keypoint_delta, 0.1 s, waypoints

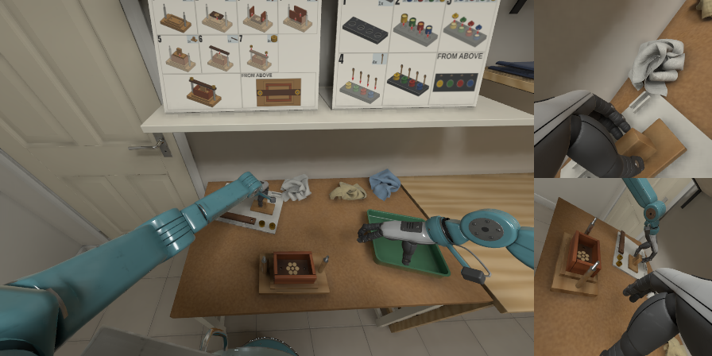R 329 494 231, 0 100 0, -81 0 58, 96, tips 15 -12 123, 21 106 124, 4 106 125. L -19 617 515, 0 100 0, -25 0 -97, 37, tips 15 -21 124, 21 -73 125, 4 -73 125. Base. Head 11 43. Camera 686, 0 68 73, 100 0 0

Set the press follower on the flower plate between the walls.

R500500500 L500500499504500516496500487t501490501i500505501m500506501 B500500500
